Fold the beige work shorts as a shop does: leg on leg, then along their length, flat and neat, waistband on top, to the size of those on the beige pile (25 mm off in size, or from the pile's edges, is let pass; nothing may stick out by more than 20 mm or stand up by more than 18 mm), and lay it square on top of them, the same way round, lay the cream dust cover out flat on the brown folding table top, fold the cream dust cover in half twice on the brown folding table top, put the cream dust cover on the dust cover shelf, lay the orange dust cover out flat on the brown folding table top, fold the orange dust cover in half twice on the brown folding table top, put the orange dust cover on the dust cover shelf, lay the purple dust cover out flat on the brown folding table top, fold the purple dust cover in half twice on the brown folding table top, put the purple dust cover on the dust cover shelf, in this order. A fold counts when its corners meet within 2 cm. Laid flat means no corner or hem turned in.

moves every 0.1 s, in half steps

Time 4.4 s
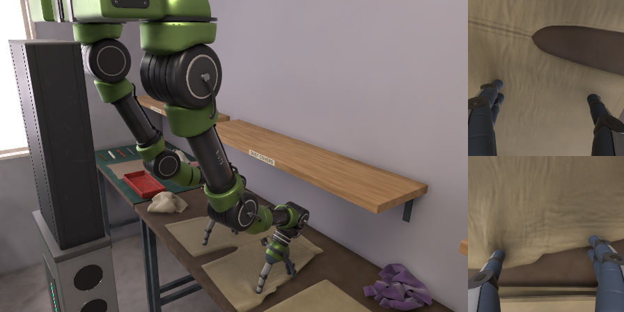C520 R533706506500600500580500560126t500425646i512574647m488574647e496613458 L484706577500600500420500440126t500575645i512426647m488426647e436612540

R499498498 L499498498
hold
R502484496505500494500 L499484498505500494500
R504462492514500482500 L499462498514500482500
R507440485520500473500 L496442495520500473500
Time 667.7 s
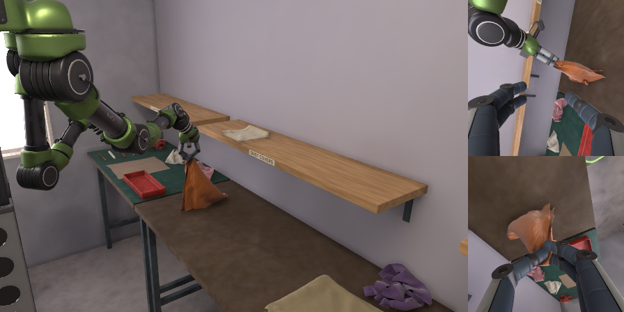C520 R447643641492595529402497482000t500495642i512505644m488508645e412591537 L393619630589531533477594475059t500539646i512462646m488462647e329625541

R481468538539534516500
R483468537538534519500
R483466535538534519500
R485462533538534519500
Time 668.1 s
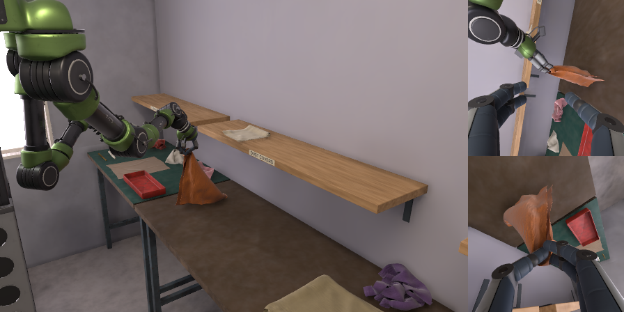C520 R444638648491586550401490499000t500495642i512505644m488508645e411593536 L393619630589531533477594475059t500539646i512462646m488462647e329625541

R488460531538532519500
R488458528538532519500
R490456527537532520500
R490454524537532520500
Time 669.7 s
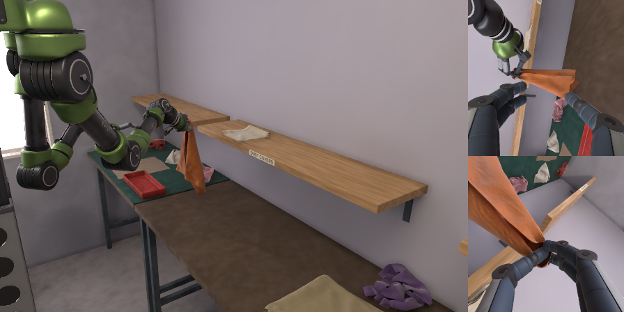C520 R443607660515523596434430527000t500495642i512505644m488508645e406602528 L393619630589531533477594475059t500539646i512462646m488462647e329625541

R508450487537528527500
R508450484536526529500
R509452481536526529500
R509454481536524529500
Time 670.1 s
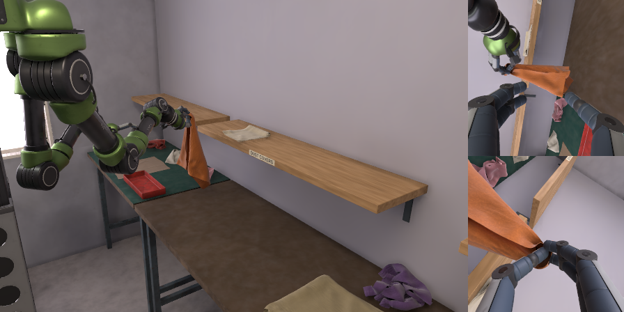C520 R445599658527507596449417521000t500495642i512505644m488508645e405604526 L393619630589531533477594475059t500539646i512462646m488462647e329625541

R507466485527518520500
hold
hold
hold
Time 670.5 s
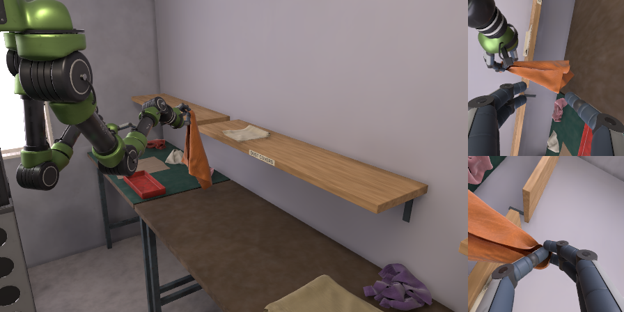C520 R446596657533501594456412516000t500495642i512505644m488508645e404605525 L393619630589531533477594475059t500539646i512462646m488462647e329625541

hold
hold
R503486488510508510500
R506472481521516519500
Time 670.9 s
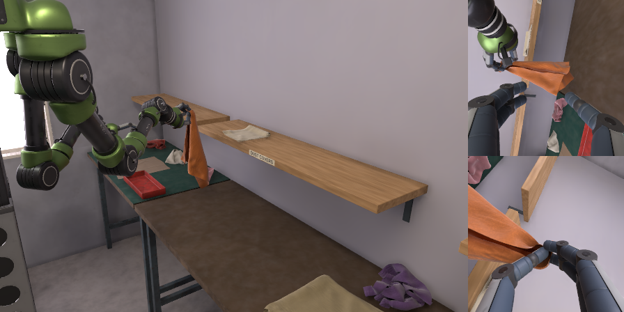C520 R446595656535499594458410515000t500495642i512505644m488508645e404605525 L393619630589531533477594475059t500539646i512462646m488462647e329625542

R508464474530522528500
R510462470534524530500
R511464467535524531500
R511466465536522533500
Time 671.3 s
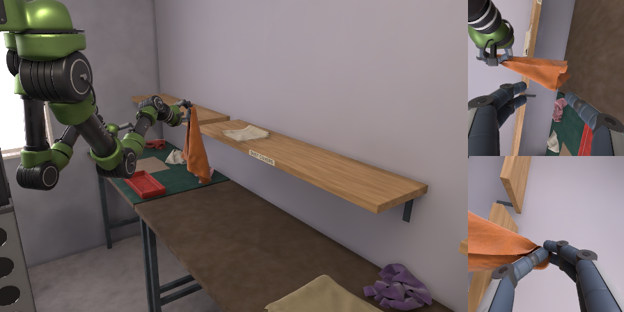C520 R448589652547490588475403502000t500495642i512505644m488508645e403607523 L393619630589531533477594475059t500539646i512462646m488462647e329625541

R510468463536522533500
R512468462536522533500
R511470460536522533500
R511474457535522534500
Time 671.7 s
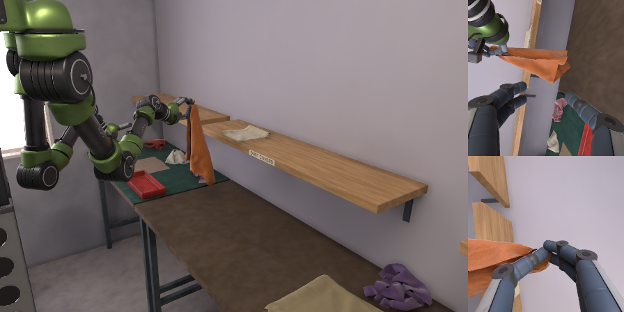C520 R450585646560483578492401485000t500495642i512505644m488508645e403609521 L393619630589531533477594475059t500539646i512462646m488462647e329625542

R508476457535522534500
R508478457535522534500
R507482455536520536500
R507484455536520536500
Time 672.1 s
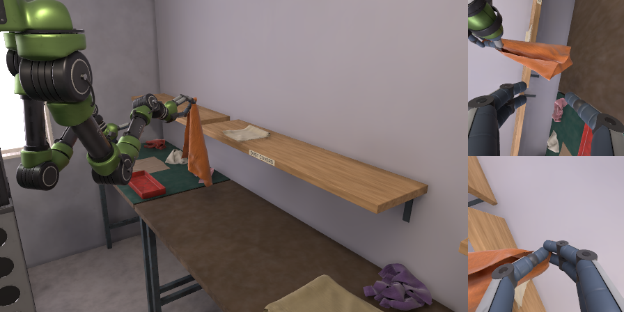C520 R452582640572482567508406467000t500495642i512505644m488508645e402610518 L393619630589531533477594475059t500539646i512462646m488462647e329625542

R506486454534520537500
R504488455534520537500
R502492454534518537500
R502494454534518537500
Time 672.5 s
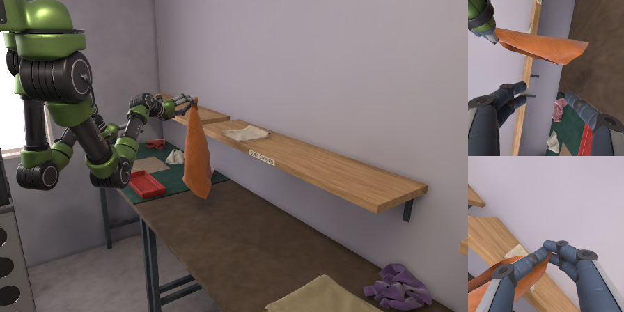C520 R453580633581486556521417449000t500495642i512505644m488508645e401612516 L393619630589531533477594475059t500539646i512462646m488462647e329625542

R500496456534518537500
R500496456534518537500
R498500457533516538500
R496502456533516538500
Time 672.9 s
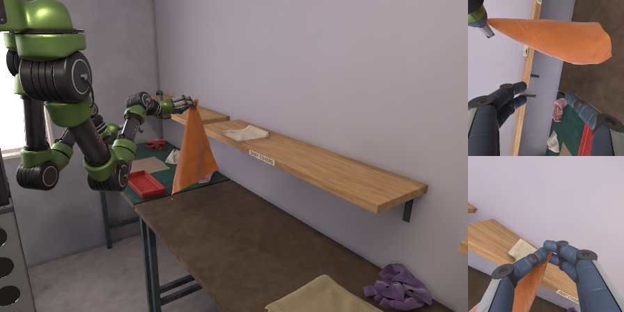C520 R453580626588494547531433433000t500495642i512505644m488508645e400613513 L393619630589531533477594475059t500539646i512462646m488462647e329625542

R494504457533514538500
R492504459534514540500
R491506460532514541500
R487508462532514541500
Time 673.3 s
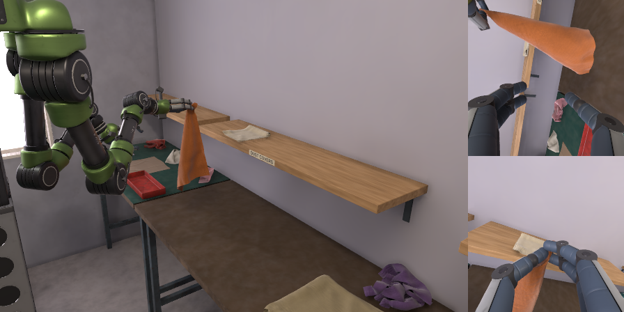C520 R452581620592506540538454420000t500495642i512505644m488508645e399615511 L393619630589531533477594475059t500539646i512462646m488462647e329625542

R486508463532514541500
R484508465532514541500
R481510464532512541500
R480510465531512542500
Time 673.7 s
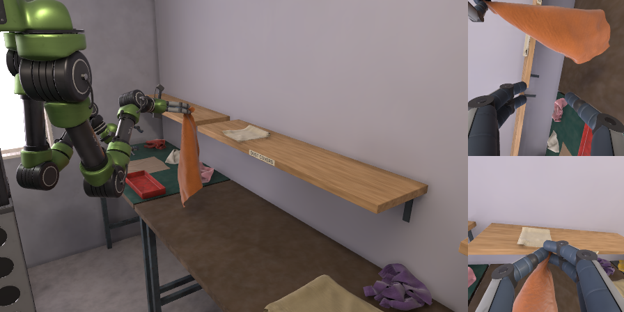C520 R449584615591520536540477411000t500495642i512505644m488508645e398616508 L393619630589531533477594475059t500539646i512462646m488462647e329625542

R479512468531512542500
R479510471529510540500
R483508480521508529500
hold
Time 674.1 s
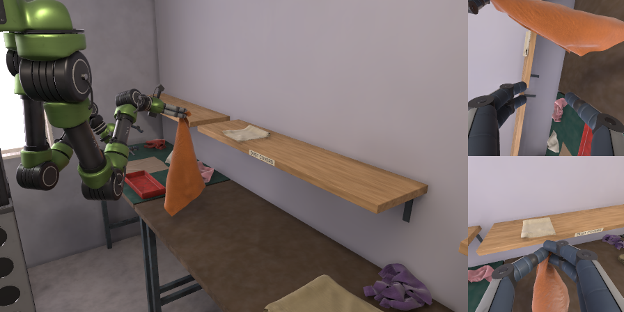C520 R446586611588533535537498407000t500495642i512505644m488508645e397618506 L393619630589531533477594475059t500539646i512462646m488462647e329625542

R495500494
hold
hold
hold
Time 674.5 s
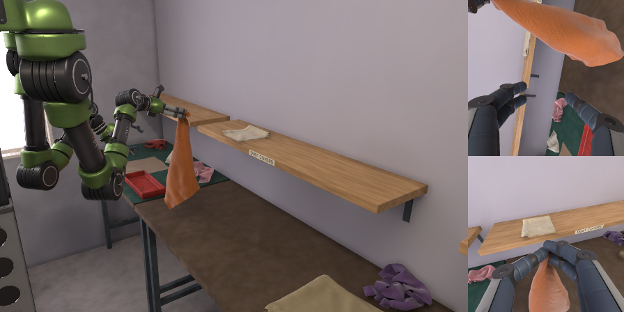C520 R446586611587534534537500407000t500495642i512505644m488508645e397618506 L393619630589531533477594475059t500539646i512462646m488462647e329625542

hold
hold
hold
hold
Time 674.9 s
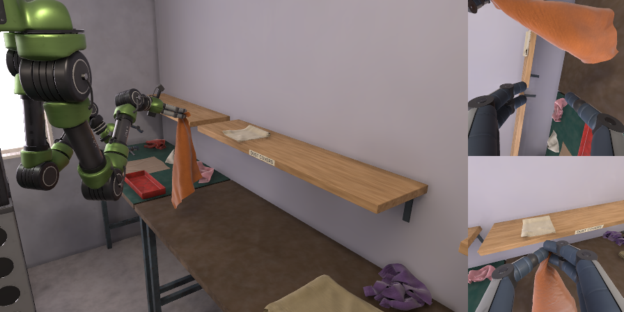C520 R446586611587534534537500407000t500495642i512505644m488508645e397618506 L393619630589531533477594475059t500539646i512462646m488462647e329625542

hold
hold
hold
R502498499500486500500
